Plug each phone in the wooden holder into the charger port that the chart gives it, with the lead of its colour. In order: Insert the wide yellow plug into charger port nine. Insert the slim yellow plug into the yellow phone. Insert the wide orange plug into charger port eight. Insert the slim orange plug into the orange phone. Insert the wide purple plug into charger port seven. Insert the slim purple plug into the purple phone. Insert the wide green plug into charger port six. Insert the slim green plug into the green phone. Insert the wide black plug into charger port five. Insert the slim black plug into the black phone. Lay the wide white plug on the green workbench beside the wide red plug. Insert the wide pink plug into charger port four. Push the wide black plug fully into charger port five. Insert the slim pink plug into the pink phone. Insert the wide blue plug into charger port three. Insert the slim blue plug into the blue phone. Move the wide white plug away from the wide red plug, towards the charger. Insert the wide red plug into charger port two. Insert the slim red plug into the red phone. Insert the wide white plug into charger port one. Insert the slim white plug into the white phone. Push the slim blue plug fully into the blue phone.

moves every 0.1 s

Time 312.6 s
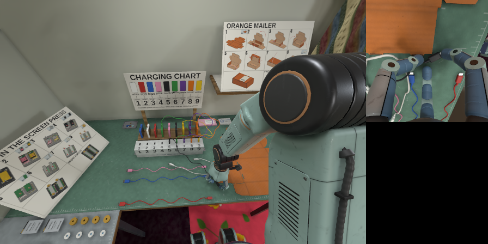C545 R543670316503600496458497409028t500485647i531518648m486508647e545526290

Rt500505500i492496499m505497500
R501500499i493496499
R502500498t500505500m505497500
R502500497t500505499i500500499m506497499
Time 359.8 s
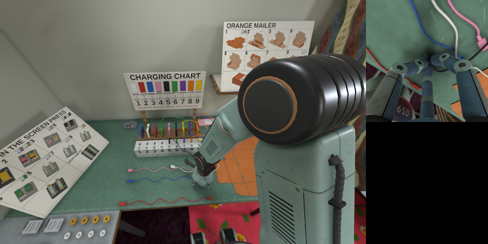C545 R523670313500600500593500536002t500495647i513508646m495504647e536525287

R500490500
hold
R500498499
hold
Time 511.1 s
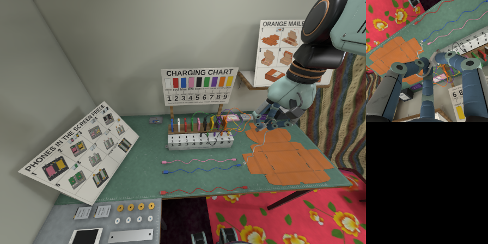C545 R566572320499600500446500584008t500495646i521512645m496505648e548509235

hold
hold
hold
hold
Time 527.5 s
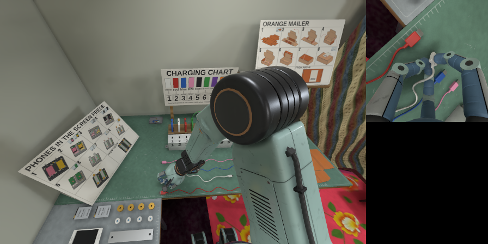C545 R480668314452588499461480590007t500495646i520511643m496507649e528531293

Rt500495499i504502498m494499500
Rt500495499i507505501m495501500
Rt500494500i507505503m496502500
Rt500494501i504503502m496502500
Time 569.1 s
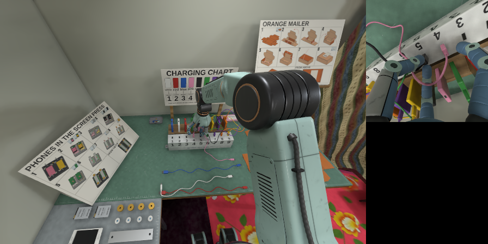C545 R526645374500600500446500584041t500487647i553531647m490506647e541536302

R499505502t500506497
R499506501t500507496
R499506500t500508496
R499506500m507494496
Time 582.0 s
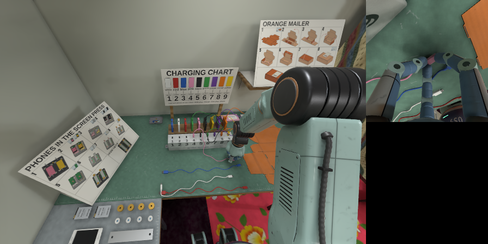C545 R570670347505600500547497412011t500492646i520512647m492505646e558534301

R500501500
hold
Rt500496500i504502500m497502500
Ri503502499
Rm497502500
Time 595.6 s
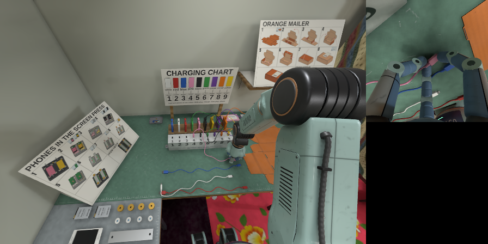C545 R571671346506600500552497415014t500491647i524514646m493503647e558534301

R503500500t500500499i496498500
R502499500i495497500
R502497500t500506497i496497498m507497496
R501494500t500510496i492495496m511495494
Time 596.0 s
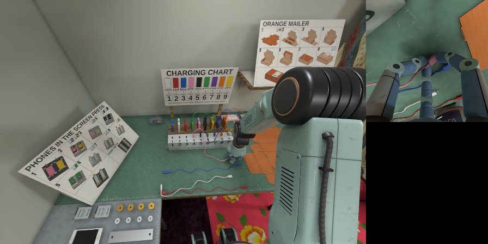C545 R572670346506600500552497415013t500491647i522513647m492503648e559534300

R500491500i492495496m511494494
R500488500t500509496i491494496m511493493
R500485500
R500488500
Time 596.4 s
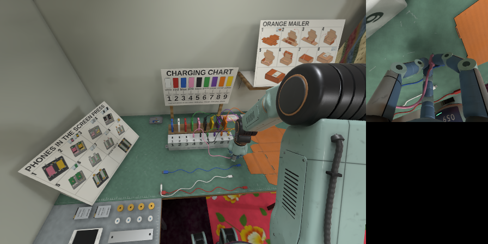C545 R572665346506600500552497415004t500495646i517509644m495505647e558531297

R500495500
hold
hold
hold
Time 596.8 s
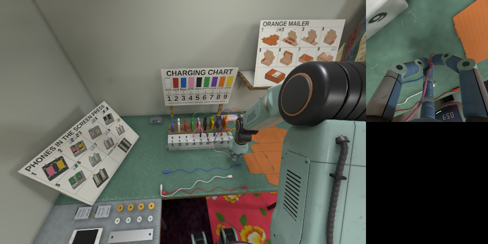C545 R572663346506600500552497415004t500495646i516509644m495505647e558530296

hold
R500497500t500509495i494497497m512490492
R500493500500499500500t500515492i487493493m519486486
R499486498500492499500t500516490i486492492m520486484
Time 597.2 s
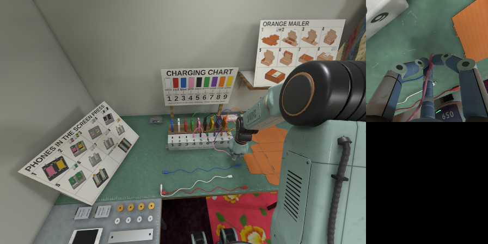C545 R572662346506600500553497415003t500496646i515509644m496505647e558529295

R498481496499482499500t500516490i486492492m521485483
R496476495498469498500t500517490i485492492m522484483
R494472494497457497500t500517490i484491491m522484482
R490471495496452496500t500518489i483491490m523483481
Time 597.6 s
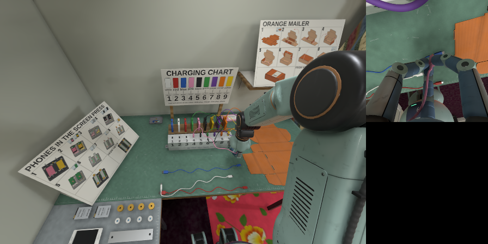C545 R571653344508600501579494439002t500496646i515508644m496506647e556523287

R486473496496451496500t500519488i482490489m524482479
R482477497495451496500t500519487m525482478
R478478498494450496500t500520486i481489487m526481477
R476479499493450496500i480488487m527481476
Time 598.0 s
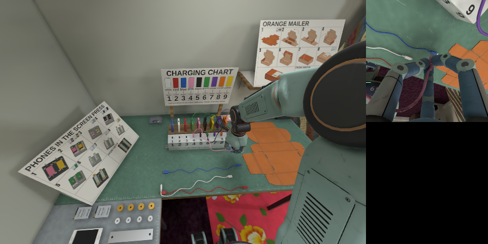C545 R563641342514599503597486519002t500497645i515508643m496506647e552518278

R476481499493452496500t500521485i479488486m527480475
R476481499493452496500t500522485i478488485m528480474
R476481499493451495500t500522484i477487484m529479473
R475481500492451495500t500523483i476487483m530479471
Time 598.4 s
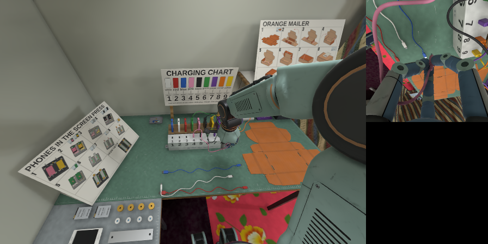C545 R553632342518598504557486581001t500497645i514508643m497506646e549516272

R475482503491452495500t500524483i476486483
R475485509491452495500i475486482m531478470
R476489515490452495500
R477494521490454494500
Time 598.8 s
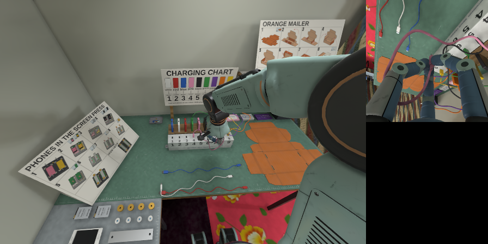C545 R543626345522597506496495600001t500497645i515508643m497506646e546516273

R479497528491459495500
R477500538494474497500
R475502547
R479505553
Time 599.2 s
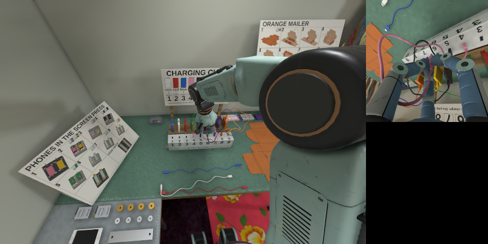C545 R533625359525597506450508586001t500497645i515508643m497506646e540523286

R485508555
R492509552
R496509547
R499509539
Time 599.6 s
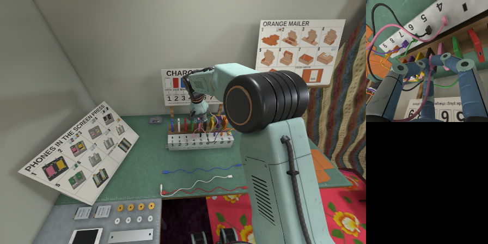C545 R527628384525597505450508586001t500497645i515508643m497506646e535538302

R502509533
R503507525
R502505518
R501502510t500522484i477487484m528479473
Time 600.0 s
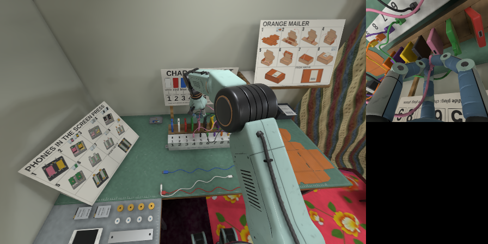C545 R528631395524597505450508586001t500497645i515508643m497506646e534548311

Rt500517489i483491490m523482481
hold
R500500500501500500500
Rm523482480
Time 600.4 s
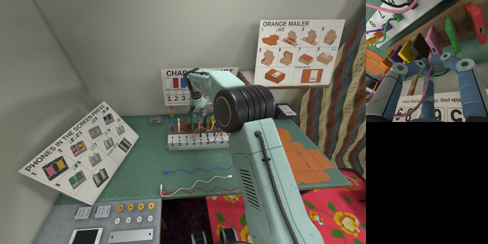C545 R528631396524597506450507586002t500497645i515508644m497506647e534549311

hold
hold
R501502500500501502500
R502505500500504506500
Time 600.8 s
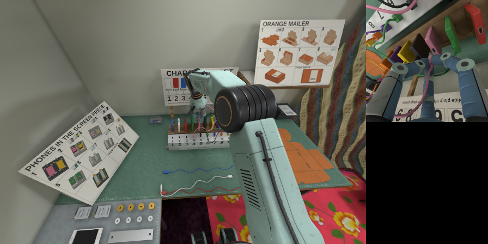C545 R528632396522597506451506587002t500497645i515508644m497506647e535548311

R503507500501506508500
R503507500501506508500
R501506500501504506500
R501506501500502503500
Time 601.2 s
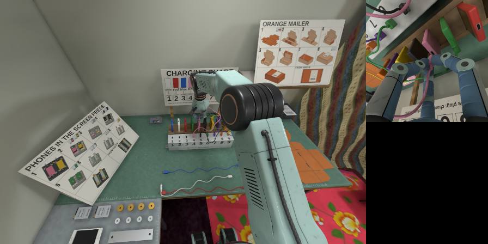C545 R529635396513599506457500590002t500497645i515508644m497506647e538547311

R500505501
R500505500
R500504500t500520486i480489487m526481476
R500505500t500522485i477487485m529479473
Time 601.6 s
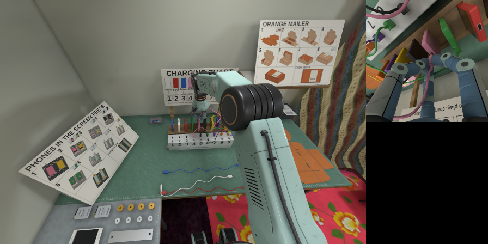C545 R529636397512599506457500590002t500497645i515508644m497506647e538548312

Rt500525482i475486482m531478469
hold
hold
R500500500
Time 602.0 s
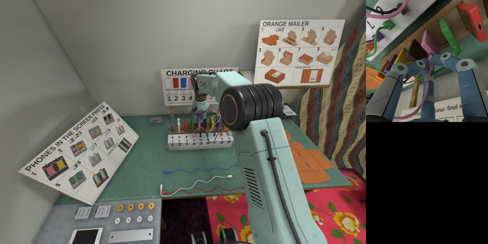C545 R529636397512599506457499590001t500497645i515508643m497506647e538548312

R500498500
R500497500
R499497499
R499499499t500519487i480489488m525481477
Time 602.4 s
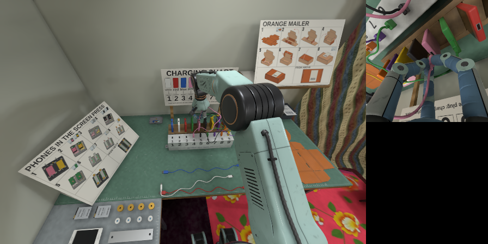C545 R529635396512599506457500590001t500497645i515508643m497506647e538547311

R500501500t500517489i483491490m523482480
R500502500
R500503500
R500503500
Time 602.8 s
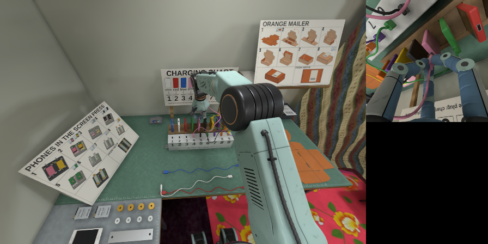C545 R529635396512599506457500590002t500497645i515508644m497506647e538548311

R500504500
R500505500t500520487i480489487m526480477
R500505500t500522484i477488484m528479473
Rt500525482i474486481m531478469
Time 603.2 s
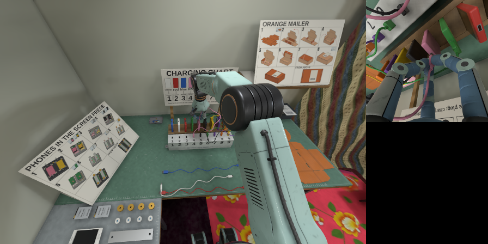C545 R529636396512599506457500590001t500497645i515508643m497506647e538548312

hold
hold
R500501500
R500499500
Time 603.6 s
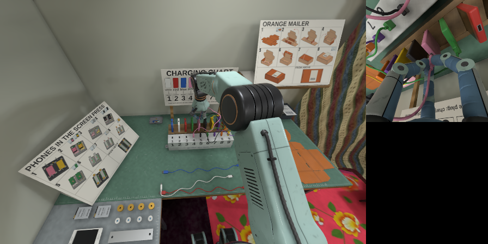C545 R529636396512599506457500590001t500498645i515508643m497507647e538548311

R499498500
hold
Rt500519487i480489488m525480477
R500501500t500517489i483491490m523482480
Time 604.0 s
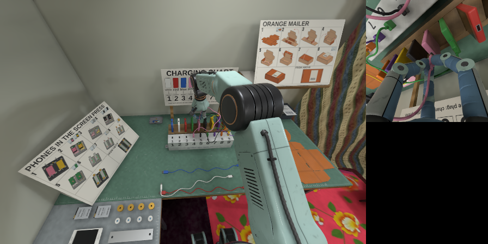C545 R529635396512599506457500590001t500498645i515508644m497507647e538548311

hold
hold
R500500500501503500500
R500500499503506500500
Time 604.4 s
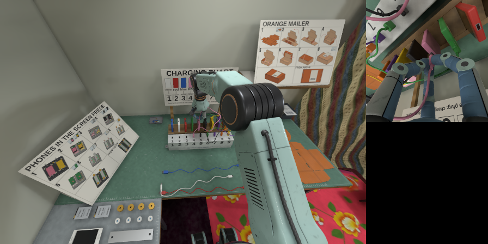C545 R529635396512599506459499591002t500497645i515508644m497507647e538547311

R500500499503506499500
R499500499503505499500
R499502500
R500503500
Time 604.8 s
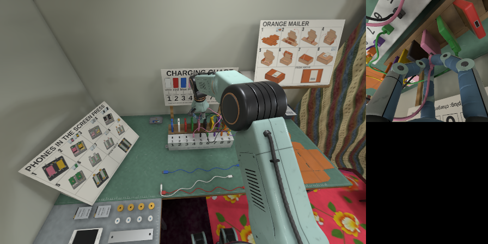C545 R528636396514599509465496594002t500497645i515508644m497507647e538546310

R501504500t500519487i481490488m524481478
R500504500t500521486i478488486m527479475
Rt500523483i475487483m529478471
Rt500524482i474486481m531477469
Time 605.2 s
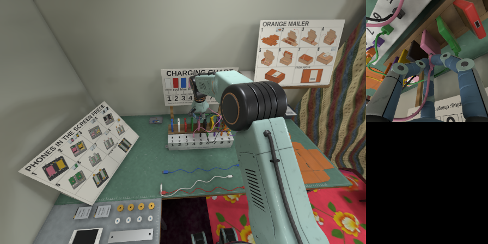C545 R528636396513599510465495594001t500498645i515508644m497507647e538546310

hold
hold
R501504501499497500500i474486482
R501505501499494500500
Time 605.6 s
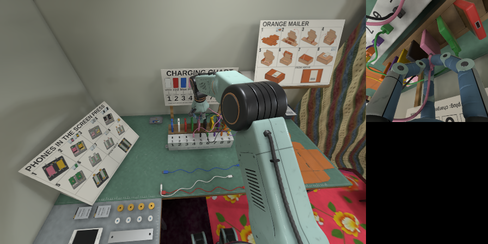C545 R529636396513599510463496593001t500498645i515507643m497507647e538546310

R500506500500494499500
R499506500500496498500
R500507500499502499500
R500508500499508500500
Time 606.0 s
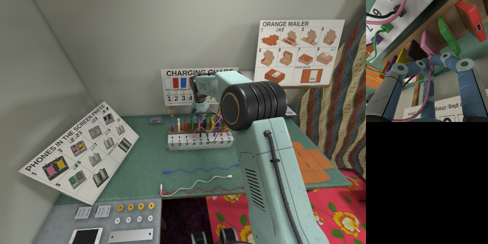C545 R528637396513599510462496592001t500498645i515508643m497507647e538546310

R500508500499511501500
R500507499499511501500
R501507500499504500500
R501508501499497500500
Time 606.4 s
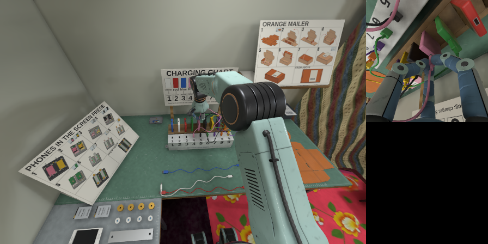C545 R528637396513599509471495595001t500498645i515507643m498507646e538546311

R501508501499492500500
R501509501500491500500
R500509500501496500500
R500509499502502499500
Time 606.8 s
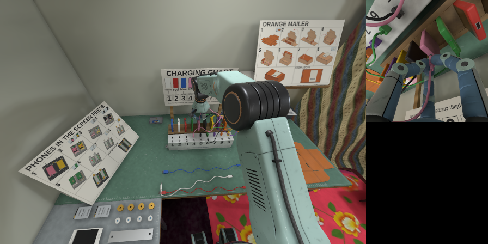C545 R528637396511599512464493593001t500498645i515507643m498507646e538545310

R500509499500506498500
R499509500497506497500
R500507502495501499500
R501507502495496501500
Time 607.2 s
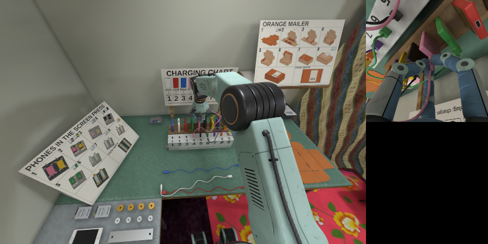C545 R528638396512599508467496594001t500498645i515507643m498507646e538547311

R501507501498495501500
R501507500501496501500
R500507499501499500500
R500507500500502498500
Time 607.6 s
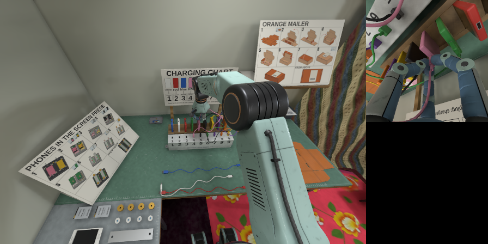C545 R529638396510599510464494593001t500498645i515507643m498507646e539546311

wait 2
R500507500
hold
Rt500523483i475487482m530478470
R500505500t500513490i481491489m521484481
R500503500t500494498i494498498m500496494
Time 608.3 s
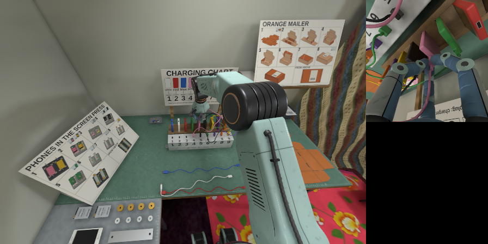C545 R529638396511599510465495594002t500497645i515507643m497506646e538546310

R500502500t500482501i505504503m484505500
Rt500480502i506506503m482506501
R500501500i508506504m484508503
Ri507505502m492504501
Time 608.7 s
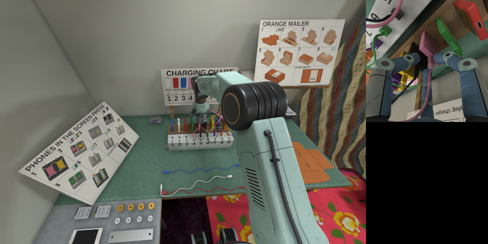C545 R529638396511599509465495594030t500477646i520511646m480512647e538546310

R500499500i505504502
R500496500
R500491500
R499485500i501502500
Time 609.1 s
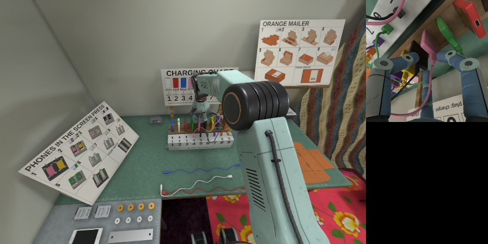C545 R529636396511599509465495594034t500476647i523514648m479512646e538545310

R496480500i500501500
R495479500i498499499
R496486500i498498499
R499495500i498498499
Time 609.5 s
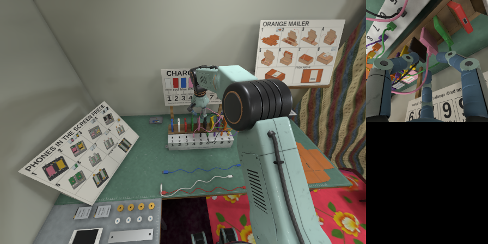C545 R527628396511599509465495594034t500476647i522513647m479512646e538544308

hold
Ri499499500
R499498500
R493488500
R486476498
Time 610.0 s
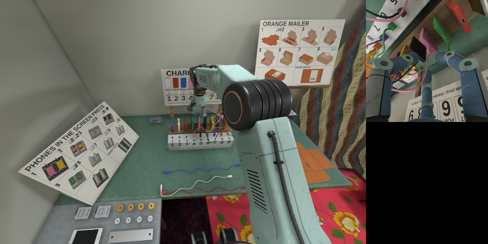C545 R526626396511599509465495594033t500476647i521512647m479512646e537543308

R479466491499499501500
R474462481498497503500
R478476465498496504500
R484494451498497503500
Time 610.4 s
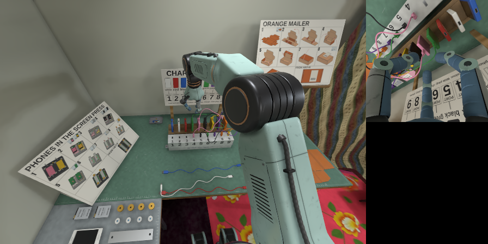C545 R516613387508599508462496592033t500476647i521512647m479513646e536535300

R489503444498497503500
R490506443498496504500
R490507443497496504500
R489508444497497503500
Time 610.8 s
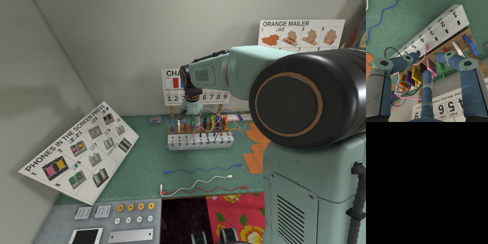C545 R512614365503600507458495590033t500476647i521512647m479513646e539522283

R485514448497497503500
R479522452497496504500
R472531462498496504500
R467537472498497504500
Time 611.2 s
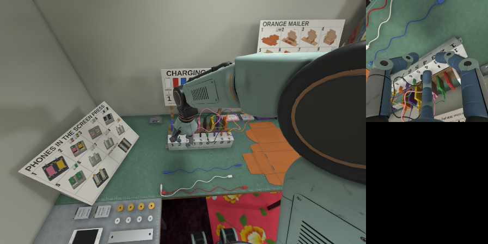C545 R502624342497600504452495588033t500476647i521512647m479513646e539517274

R465540479498497504500
R464543480498496504500
R469545483498496504500
R474548486498497504500
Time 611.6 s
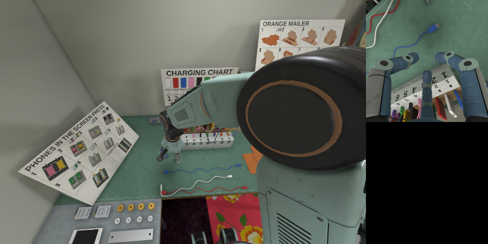C545 R487643333492600501448496585033t500476647i521512647m479513646e531522281

R484546492499498503500
R494539498
R499529500
R500519500
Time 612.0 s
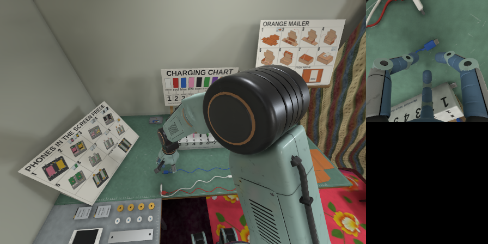C545 R483660330490600499447495585033t500476647i521512647m479513646e524530288

R500510500
hold
hold
R501500500
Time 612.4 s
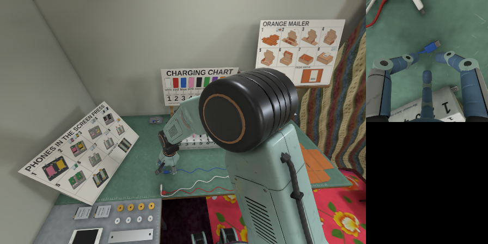C545 R483662330490599500447495585033t500476647i521512647m479513646e523531290

hold
hold
Rt500504501i503502499m503498500
hold
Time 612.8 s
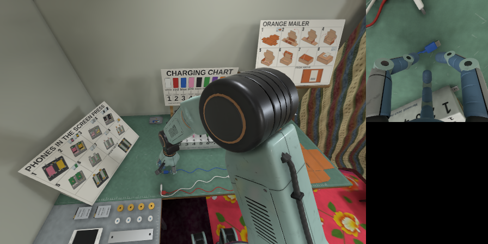C545 R483662330490599500447495585031t500477647i522513646m480512646e523531290

Rt500504501i504502500m503498501
Rt500506499i505503500m503498500
Ri505503500m503498500
Ri504503500m504498500
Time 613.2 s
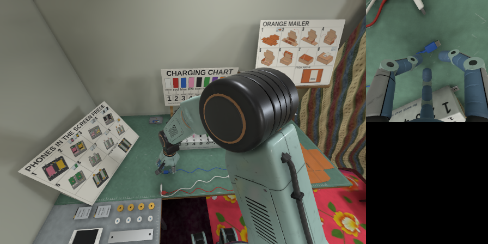C545 R483662330490599500447495585029t500483647i527515646m483510647e523531290

Rm504498500
hold
hold
R501507497500499500500
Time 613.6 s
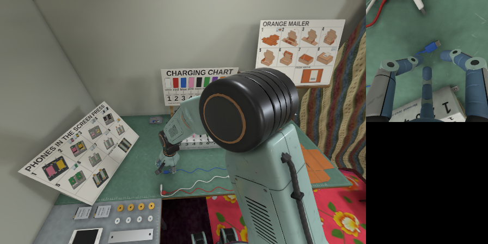C545 R483662330490599500447495585027t500484646i529517646m487508647e523531290

R503514495
R503516496500499501500
R502514498
R501511499
